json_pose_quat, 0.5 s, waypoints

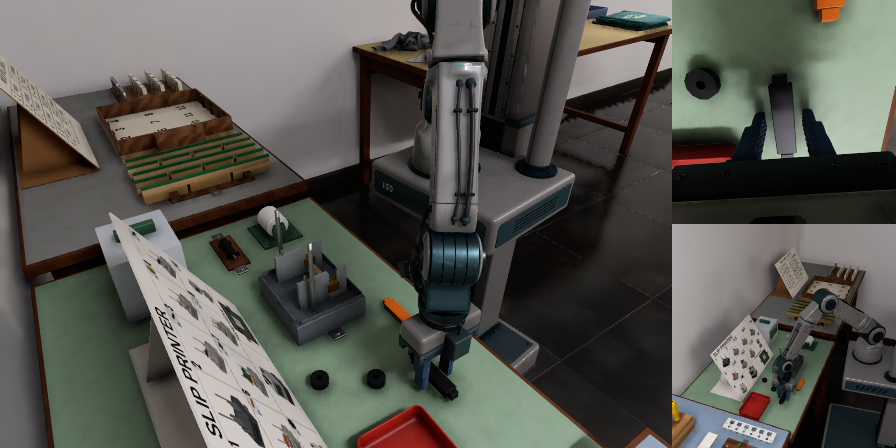R 453 331 22, 1 0 -100, -99 12 -1, 38. Base. Camera 853 615 610, -51 -66 -55, -78 62 -2
{"arm": {"position": [0.453, 0.331, 0.022], "rotation": [0.002, -0.662, 0.749, -0.002], "gripper": 0.038}, "base": [0.000, 0.000, 0.000]}

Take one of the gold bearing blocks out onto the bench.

{"arm": {"position": [0.455, 0.305, 0.070], "rotation": [0.006, -0.610, 0.792, 0.000]}}
